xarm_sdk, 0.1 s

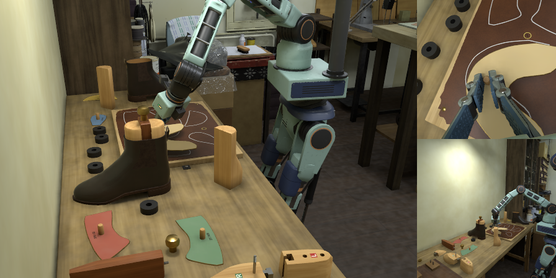R 571 233 83, 37 -46 -81, -78 -63 1, 13. Base. Camera 581 1542 658, -13 -90 -42, -99 14 0
arm.set_servo_cartesian([571.3, 233.5, 83.0, 179.5, -36.3, -50.5])
arm.set_gripper_position(79)
base.move(0.0, 0.0, 0.0)

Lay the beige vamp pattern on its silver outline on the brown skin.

arm.set_servo_cartesian([576.8, 229.6, 77.0, 179.9, -35.9, -52.3])
arm.set_gripper_position(0)
